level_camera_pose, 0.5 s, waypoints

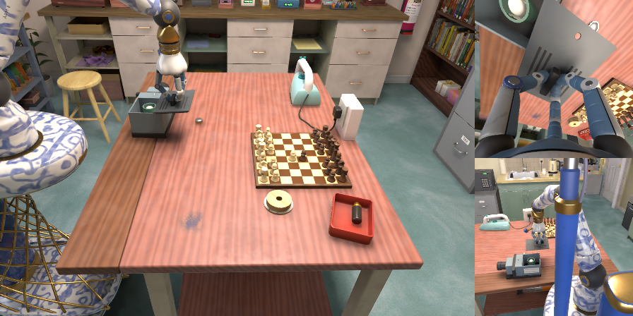R -189 477 934, 0 100 0, 100 0 -2, 10, tips 0 -17 146, 8 8 144, -7 8 143. Base. Camera 637, 1 61 79, 100 -2 0
R453619484500600500600500498010t500500500i500500500m500500500 B500500500

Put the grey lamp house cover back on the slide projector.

R432620497499600500600501498000t500512494i495492495m504491496
